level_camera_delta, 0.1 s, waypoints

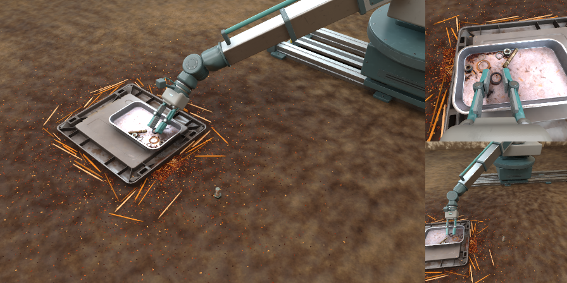R -212 852 974, -58 58 -56, -69 0 72, 25. Camera 898, -3 69 72, 100 4 0

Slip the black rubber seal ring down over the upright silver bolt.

R501471497501500500493
